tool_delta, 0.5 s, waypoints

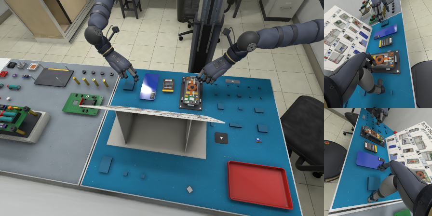R -203 587 527, 1 100 0, 84 -1 -55, 94, tips 15 -8 124, 24 101 126, 6 102 125, -10 40 66, -21 39 60. L 185 582 479, -2 100 9, 94 -1 35, 29, tips 16 -17 107, 16 -78 108, 6 -44 74, -10 -40 66, -22 -39 60. Base. Camera 649, -5 87 49, 100 5 0

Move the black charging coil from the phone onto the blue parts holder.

R500501500500500500501t500499500i500500500m500499500r500500500l500500500 L506448503496500542501t500500500i500500500m500500500r500500500l500500500 B500500500
